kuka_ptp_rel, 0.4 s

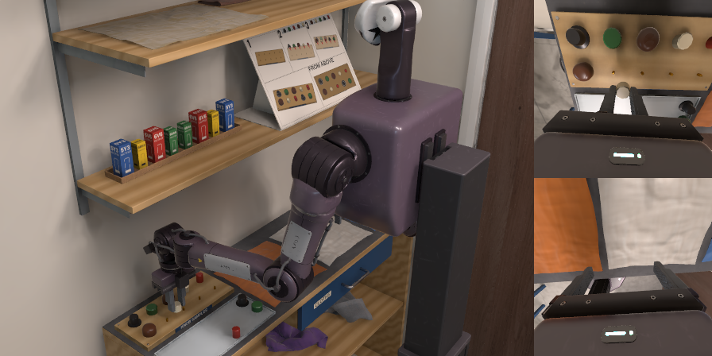R joints -7 -8 20 104 -45 -97 24, 392 -264 922, 0 0 -100, 0 -100 0, 110. L joints 11 2 8 78 -13 -89 2, 506 272 893, 0 0 -100, -6 -100 0, 24. Torso joints 916. Base. Camera -575 1154 1966, 58 -68 -45, -76 -64 -1

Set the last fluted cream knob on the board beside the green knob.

R: PTP_REL {A1 -0.13, A2 -0.07, A3 0.06, A4 0.17, A5 -0.04, A6 0.02, A7 -0.03}
L: PTP_REL {A1 4.35, A2 1.61, A3 0.75, A4 -8.38, A5 1.35, A6 3.67, A7 0.30}
L: GRIP(0.3)
